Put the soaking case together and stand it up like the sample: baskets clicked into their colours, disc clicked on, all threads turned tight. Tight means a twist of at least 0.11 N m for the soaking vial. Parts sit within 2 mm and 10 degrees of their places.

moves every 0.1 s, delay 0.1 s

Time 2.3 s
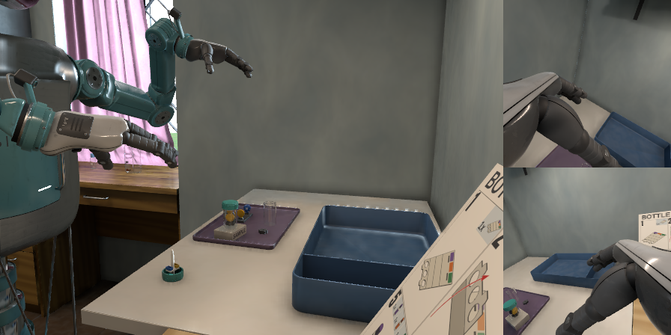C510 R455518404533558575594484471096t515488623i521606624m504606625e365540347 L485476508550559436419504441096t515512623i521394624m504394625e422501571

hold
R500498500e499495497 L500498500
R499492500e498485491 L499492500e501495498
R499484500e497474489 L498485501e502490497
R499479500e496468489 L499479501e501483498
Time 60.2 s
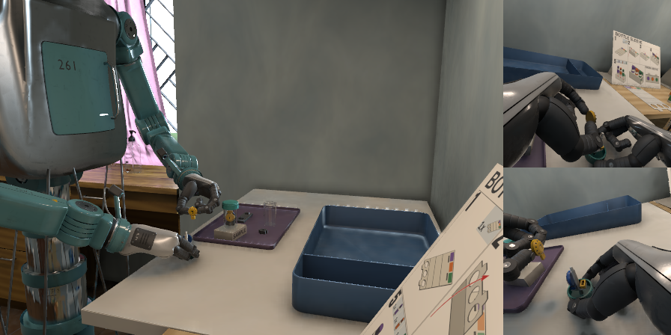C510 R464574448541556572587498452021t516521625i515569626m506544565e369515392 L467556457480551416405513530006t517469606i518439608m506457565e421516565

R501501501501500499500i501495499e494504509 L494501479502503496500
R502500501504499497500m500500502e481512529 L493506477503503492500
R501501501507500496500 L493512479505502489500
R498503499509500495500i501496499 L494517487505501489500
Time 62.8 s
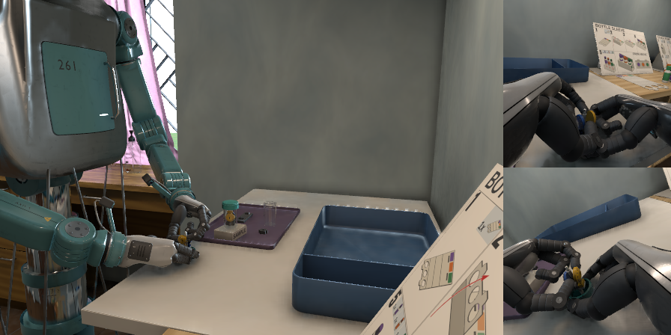C510 R464574448545541579587498451021t516520625i515569625m507544567e359522418 L463569447483560422411524539006t517469606i518438608m506457565e421519553

L501501500499500507500
Rt499507499 L502502500499500507500
Rt499506499i500495499 L502501500499500505500
Rt499507499
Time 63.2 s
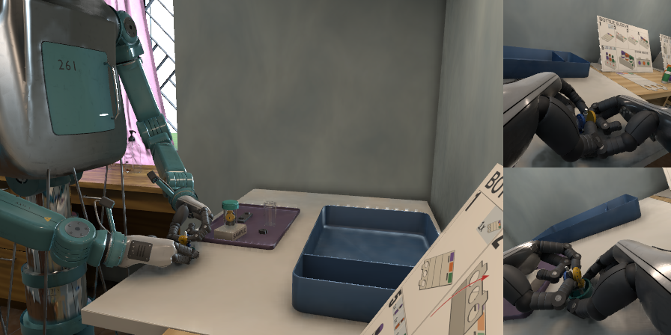C510 R464574448545541579587498451021t516520625i515569625m507544567e359522418 L464569447478558422409517538006t517469606i518438608m506457565e425518554

Rm500500499 L500500500t500499499i501503498m500499500
Rt500506499 Lm500499501
Lm500499502
L500501500i500503499
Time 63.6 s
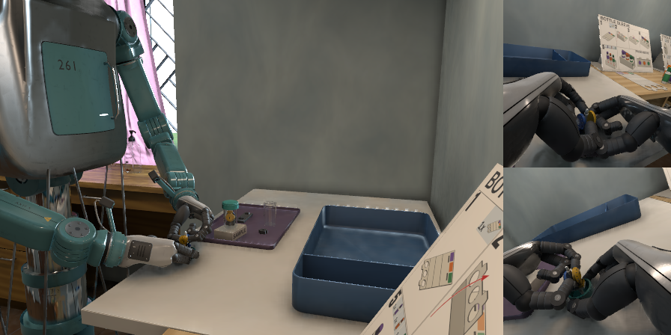C510 R464574448545541579587498451021t517520625i515569625m507544567e359522418 L464569447477558421409516538007t518469607i518439607m506456566e425518554

Lm500500502
L500501500
hold
L500501500
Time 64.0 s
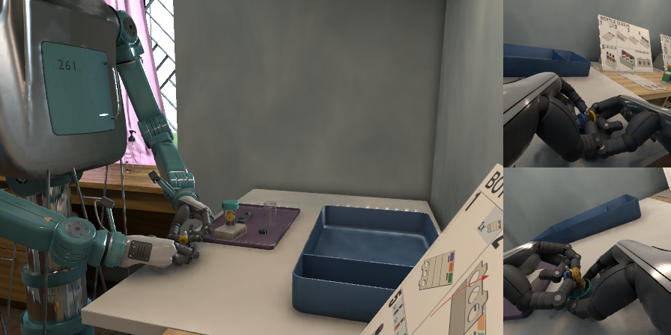C510 R464574448545541579587498451021t517520625i515569625m507544567e359522418 L464569447477557421409516538007t518469607i518439608m506456567e425518554

hold
hold
Lt499499499i500502499
Lt500500499i500501500
Lt500501500i500499500
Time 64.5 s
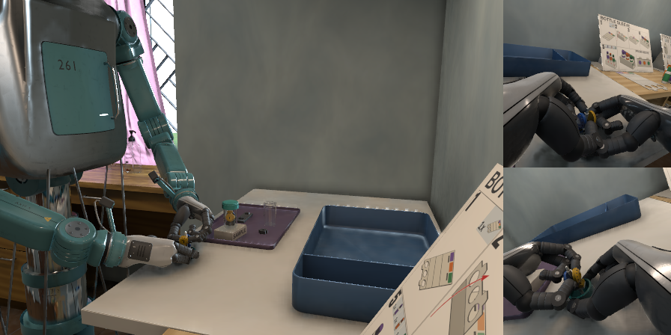C510 R464574448545541579587498451021t517520625i515569625m507544567e359522418 L464569447477558421409516538007t518469606i518438608m506456567e425518554

Lt500502500
Lt500502500i500498500
Lt500503501i500497500
Lt499505500i499493500m500500501
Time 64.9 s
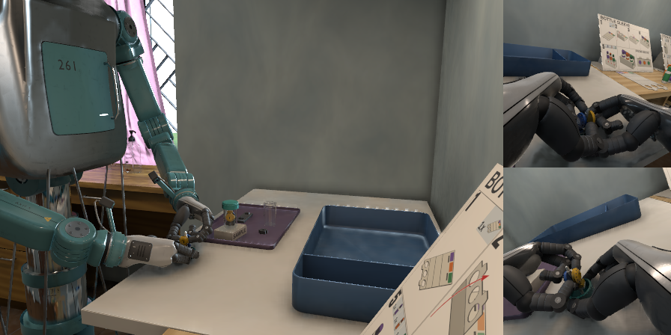C510 R464574448545541579587498451021t517520625i515569625m507544567e359522418 L464569447477558421409516538010t518471606i518436608m506456567e425518554

Lm500501504
Lm500501505
Lm500500505
L500499500m500500503
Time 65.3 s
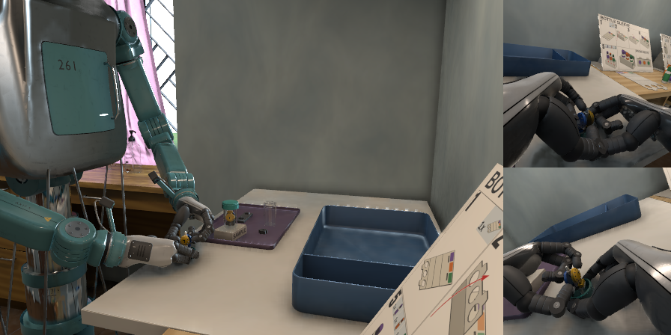C510 R464574448545541579587498451021t517520625i515569625m507544567e359522418 L464569447477558421409516538017t517475606i517430608m506457572e425518554

L500496501
L500492502m500500501
L501490503m500500501
L501488503501499501500
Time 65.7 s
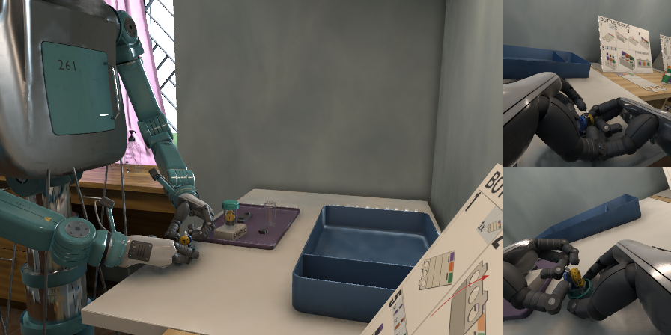C510 R464574448545541579587498451021t517520625i515569625m507544567e359522418 L464567448477558421409516538017t517476606i517430608m506457574e425518555

L500483502506496503500
L500479503511492506500e465509493
L501478505514489506500e463509487
L502480505513489506500e470507483
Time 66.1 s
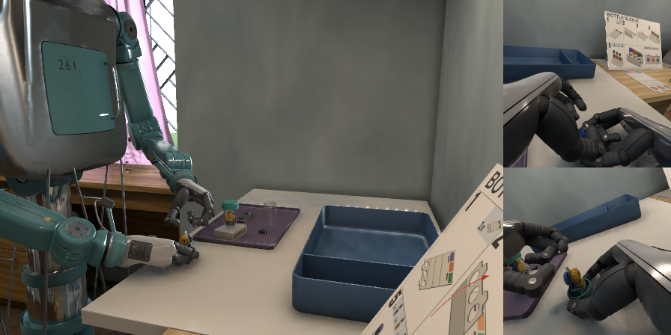C510 R464574448545541579587497451021t517520625i515569625m507544567e359522418 L464559449481566428405505530017t517476606i517430608m506457574e413520554

L502487504508493504500e482504487
Le493501494
hold
hold
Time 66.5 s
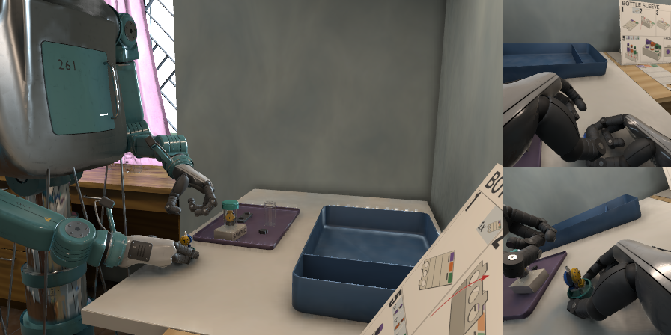C510 R464574448545541579587498451021t517520625i515569625m507544567e359522418 L465556451483570431403500525017t517476606i517430608m506457574e408521550

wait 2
Lt500501501i500499502
Lt501506509i499492511
Lt502519517i498479517
Rt499506499 Lt499530516i498471514
Lt498530508i500477506
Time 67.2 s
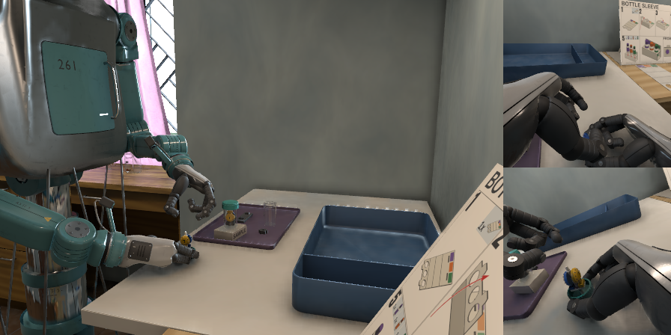C510 R464574448545541579587498451021t517520625i515569625m507544567e359522418 L465556451483570431403500525028t518482615i516421619m506457574e408521550

Lt498518501
Lt499508498i501494498
Lt499503499
Li500497499
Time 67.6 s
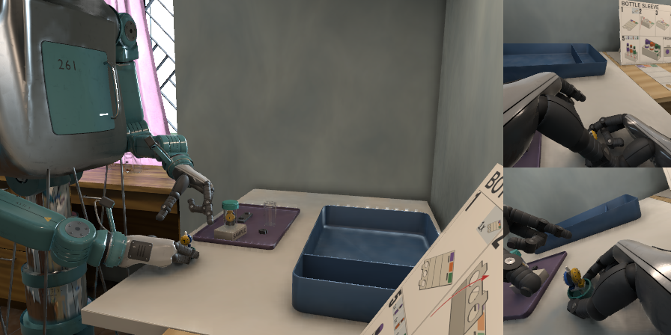C510 R464574448545541579587498451021t516520625i515569625m507544567e359522418 L465556451483570431403500525069t516511624i515398625m506457574e408521550

hold
hold
L499500498500499500500t500495501i500507501
L499500496500498500500t500489501i500512501
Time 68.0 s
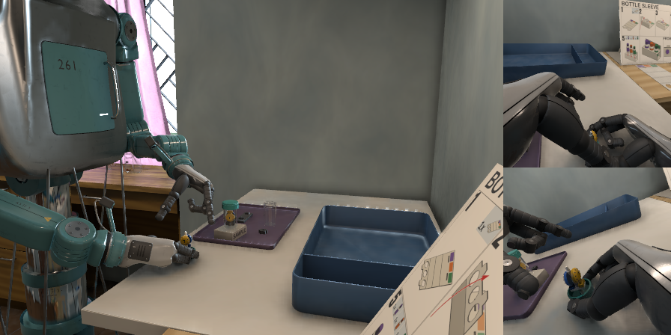C510 R464574448545541579587498451021t516520625i515569625m507544567e359522418 L465556451483570431403500525071t515512623i515395624m506457574e408521550

L499501496t500488501i500511501
L500503498t500487500i500511500
L500503500t500488500i500512500
L500503500t500487500i500512500
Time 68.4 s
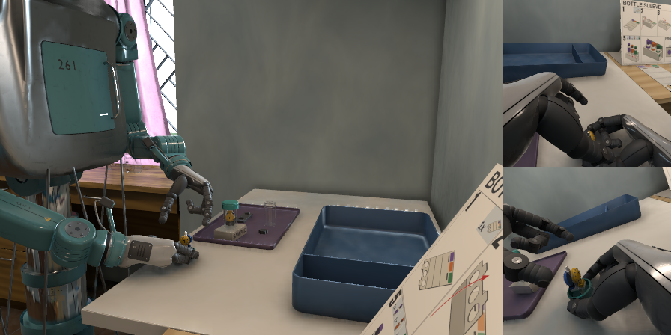C510 R464574448545541579587498451021t516520625i515569625m507544567e359522418 L464557449484570431403500523049t516498624i515410625m506457574e407522548

L500503500t500487500i500512500
L500503500t500488500i500512500
L500503500t500490500i500512500
L500504500t500491500i500512500
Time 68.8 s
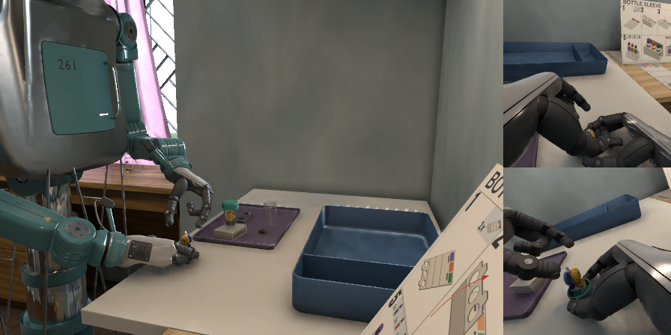C510 R464574448545541579587498451021t516520625i515569625m507544567e359522418 L464557449484570431403500523029t515485624i515424626m506457574e407522548

L500504500t500491500i500512500
L500503500t500491500i500506500
L500503500t500490500i500505500
L500503500t500493498i501509497m500500499
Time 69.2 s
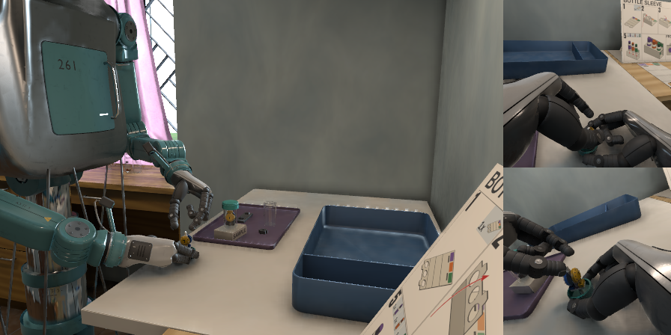C510 R464574448545541579587498451021t516520625i515569625m507544567e359522418 L464559449484570431403500523011t515473624i516437626m506457574e407522548

L500504500t499500500i500502500m499500500
L500504500t500499500i500501500m499500500
L500503500t501490497i502509497m500500499
L500503500t500499500i500498500m501500500
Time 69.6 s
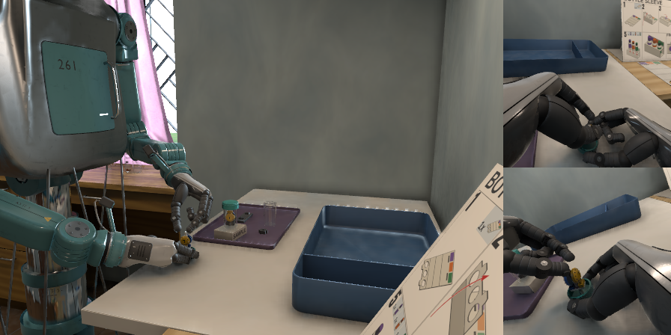C510 R464574448545541579587498451021t516520625i515569625m507544567e359522418 L464561449484570431403500523005t515469624i516441625m506457574e407522548

L500503500t500498499i500502499
L500503500t500493498i500506498m500500498
Lt500501501i500498501m499500500
Lt500495499i500503499m500500498
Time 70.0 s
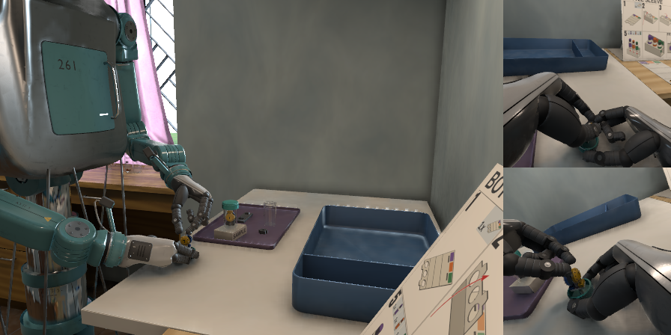C510 R464574448545541579587498451021t516520625i515569625m507544567e359522418 L464562449484570431403500523000t516462622i517448623m506457573e407522548

Lt500505502i499492502m500500502
Lt500504501m500500501
hold
Lt500500501i500499500
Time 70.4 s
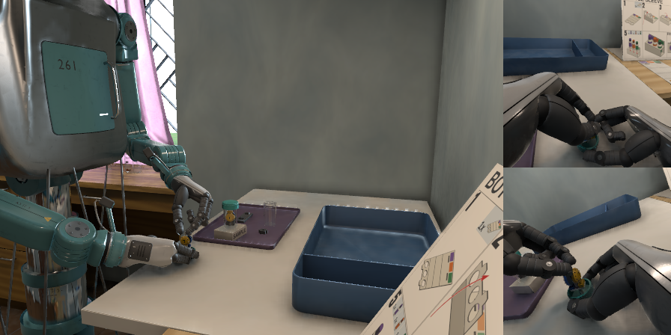C510 R464574448545541579587498451021t516520625i515569625m507544567e359522418 L464562449484570431403500523001t516465624i516441625m506457574e407522548

Lt501489497i502510497m500500498
Lt500499500i500501500m500500501
Lt501490496i501509497m500500499
Lt501483493i502515493m500500497
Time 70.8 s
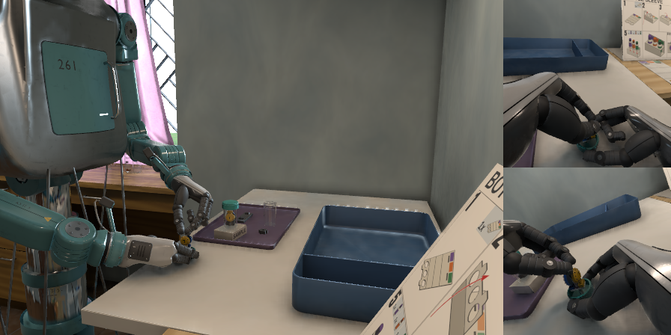C510 R464574448545541579587498451021t516520625i515569625m507544567e359522418 L464562449484570431403500523000t516461623i517445624m506457574e407522548

Lt503478490i504520490
Lt501485494i502513494m500500497
L501501500t500492498i501506498m500500497
L501503500t499508503i499492503m500500504
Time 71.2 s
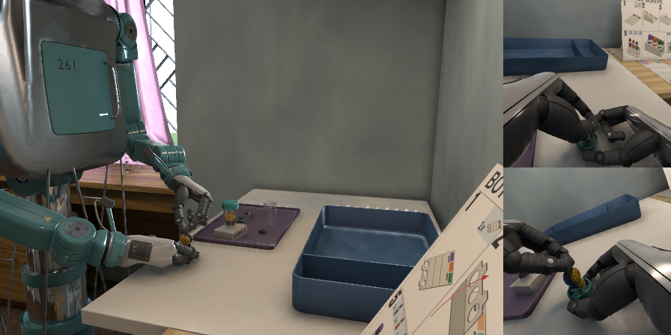C510 R464574448545541579587498451021t516520625i515569625m507544567e359522418 L464562449484570431403500523000t516457622i517449622m506456570e407522548

L501506501501500500500t499502501i499496501m500500504
L500509502t500495498i501503499m500500501
L500509502m500500497
L499511503t500494498i501504499
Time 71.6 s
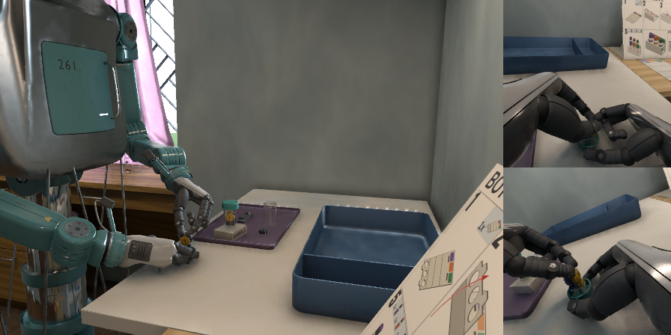C510 R464574448545541579587498451021t516521625i515569625m507544567e359522418 L465563450484570431403501523000t517461623i517445624m506456572e407522548

L499513504t499493498i500505498m500500497
L499514504m500500497
Lm500500497
L499507502m500500497
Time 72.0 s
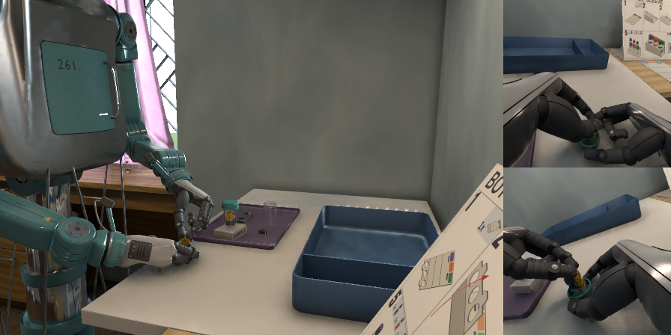C510 R464574448545541579587497451021t516521625i515570625m507544567e359522418 L465564450484569430403502523000t519460623i517445624m506456568e407522548

Rt499506499i501494499 L499498500
Rt499508499i501493499 L499489499i500506498m500500497
Rt499507499i501494499 L500480499
Rt499508499i501493499m500501499 L501474502t499500500i500499501m500500497e504499506
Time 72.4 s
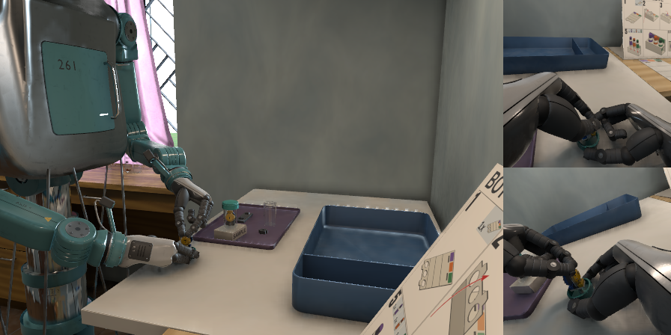C510 R464574448545541579587498451021t516521625i515569625m507544567e359522418 L464563450484571431403500523000t517457623i517447623m506456566e407522548

Rt499505499i501495499 L502472507t499507502i499495502m500502507e506498511
Rm500500501 L502478508m500500510e504499509
L501489504e502499504
Le501500501
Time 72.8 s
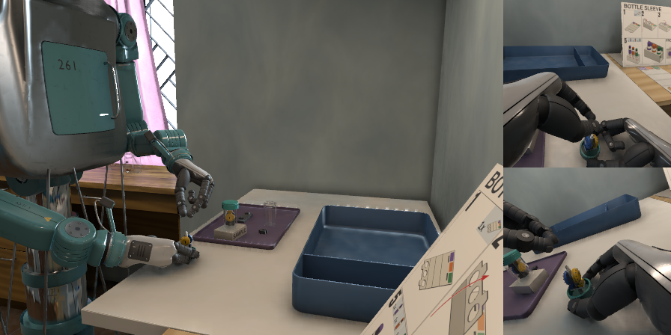C510 R464574448545541579587498451021t516521624i516570625m507544566e359522418 L465552452484571432403500523000t515462624i516444625m506457572e408521551

hold
Rt499506499i500494499 L500500500
Li500499500
Rm500500499 Lt499506501i499492502
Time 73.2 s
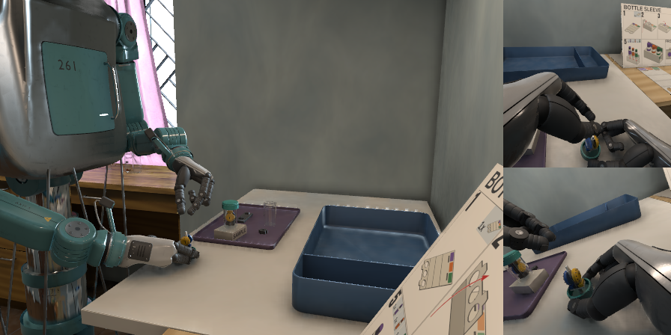C510 R464574448545541579587498451021t516521624i515570625m507544567e359522418 L465551452484571431403500523000t515463624i516443625m506456574e408521551

Lt499520503i498477503
Lt500536502i498462501
Lt500541498i499461497
Lt501532495i501473495
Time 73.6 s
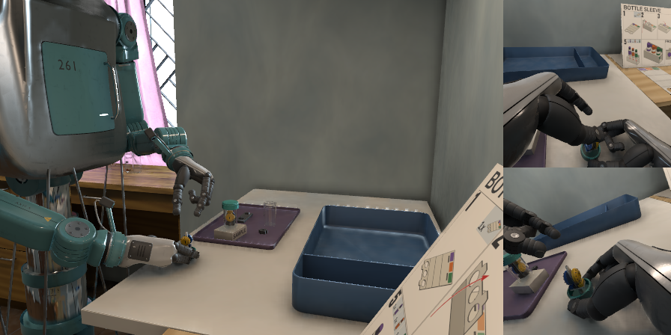C510 R464574448545541579587498451021t516521624i515570625m507544566e359522418 L465551452484571431403500523038t515488628i514414628m506456574e408521551

hold
hold
hold
Lt500501500
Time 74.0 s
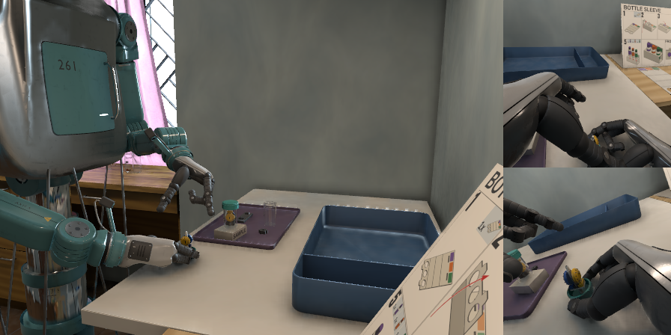C510 R464574448545541579587498451021t516521624i515570625m507544566e359522418 L465551452484571431403500523070t515512623i515399625m506456574e408521551

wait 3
Rt500505499i501495499m500500501
hold
hold
Rt499506499i500494499
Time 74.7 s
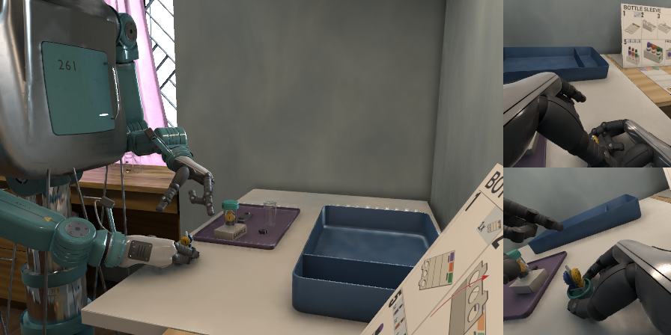C510 R464574448545541579587498451021t516521624i515570625m507544567e359522418 L465551452484571431403500523070t515513623i515399625m506456574e408521551

hold
Rt499507499m500500499 L501498501501501500500t500492501i500502500
Ri501493499 L506491505502503499500t500486501i500508500
Rt500506499i501494499 L513482510504505498500t500485500i500510500
L523475516508507496500t500488495
L529473520510510494500t500488489i500508491
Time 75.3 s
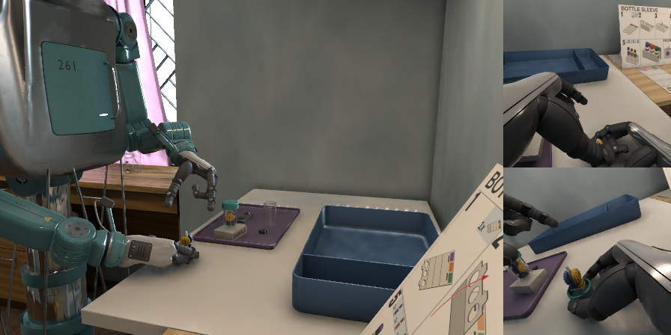C510 R464574448545541579587498451021t516521624i515570625m507544566e359522418 L469546455482574436404501528051t515498624i515409626m506456574e417520555

Rt500505499 L531480522511512493500t500488484i500511484
Ri501495499m500500501 L530491522512513493500t501490487i501511483
L530500522512513493500t501488492i501509489
L531504522512512493500t501489497i501510496
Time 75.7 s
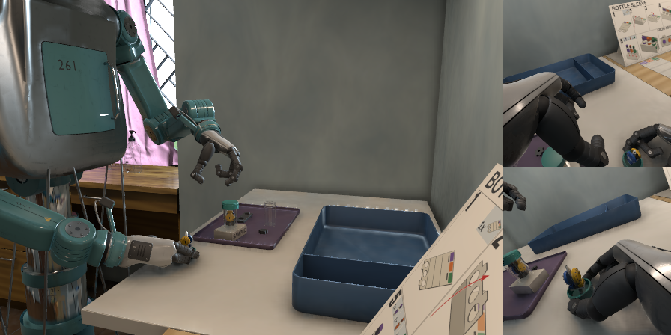C510 R464574448545541579587498451021t516521624i515570625m507544567e359522418 L481540465481586452411505545030t516484608i516422610m506456574e435512562

Rt499506499i500494499 L531506522512512493500t500497499i501504499
Rm500500499 L531508522512512493500t500494497i501508497m500500498
Rt500507499 L530512522512512493500t500501500i500503500m500501500
L528519521511511493500t501500500m500500501
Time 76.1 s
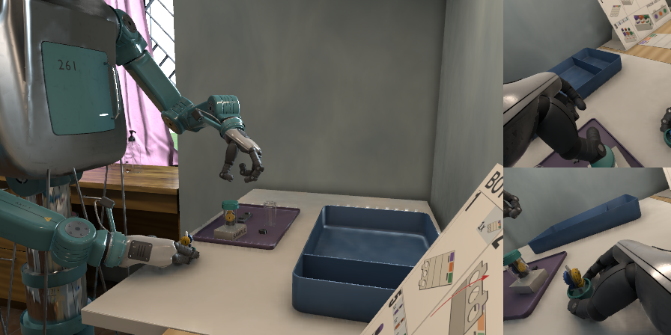C510 R464574448545541579587498451021t516521624i515570625m507544567e359522418 L495544475483594471420504560017t517476606i517431606m506456573e446504565

L526529519510510494500t501500501
L524535518509509495500t500495498i501506498m500500499
Rt500506499 L519532514507507496500t500498500i500500501m499500500
L513524509505505497500i500499500
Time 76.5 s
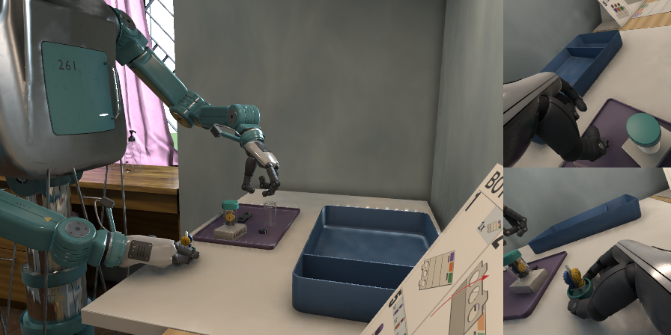C510 R464574448545541579587498451021t516521624i515570625m507544566e359522418 L504554482487598486429501571016t517475606i517433607m506456574e450502564

Rt500505499 L506512504m500500501
Rm500500501 L502504501
hold
hold
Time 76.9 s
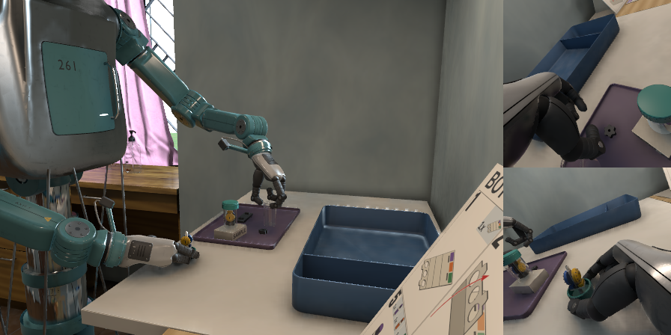C510 R464574448545541579587497451021t516521624i515570625m507544567e359522418 L508561485489599491433500574015t517474606i517432607m506457574e451501562

L499501500
L498506500
L498513499
L497521497500500499500
L496526497
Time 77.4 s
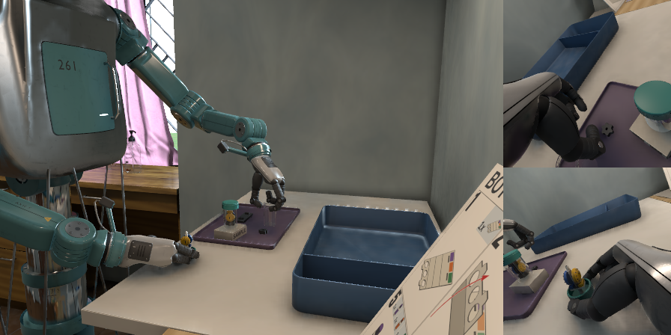C510 R464574448545541579587497451021t516521624i515569625m507544567e359522418 L507564485489599490432500574015t517474606i517432607m506457574e450503560

L496525498
L498520499
L499515499
L499511499
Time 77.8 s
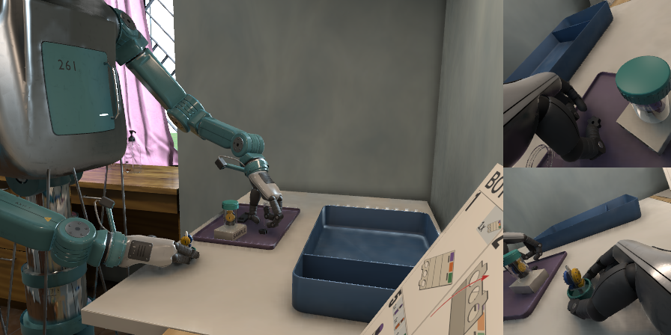C510 R464574448545541579587498451021t516521624i515569625m507544567e359522418 L506574484490599490433500574015t517474606i517432607m506457574e448505557

L500507500
L500505500
hold
hold
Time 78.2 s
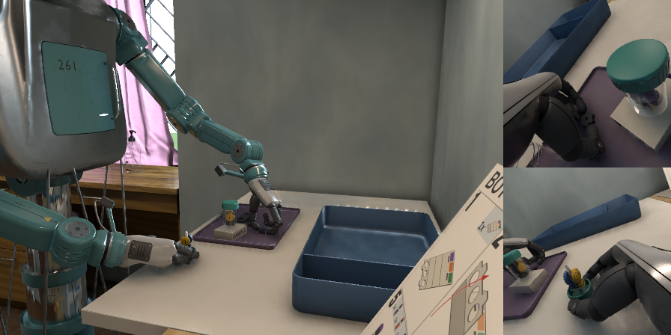C510 R464574448545541579587497451021t516521624i515569625m507544567e359522418 L506577484490599491433500574015t517474606i517432607m506457574e448506556

hold
L501500501t500495500i500505500
hold
hold
Li500505500
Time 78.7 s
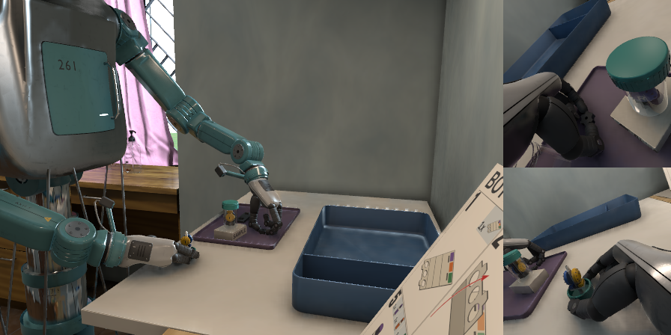C510 R464574448545541579587498451021t516521624i515569625m507544567e359522418 L506577484490599491433500574009t517470606i518436607m506457574e448506556

L501498500
L500496500t500500499i500503499m500500499
L500494500t501492496i502508495m500500497
L499491500t502485492i503514491
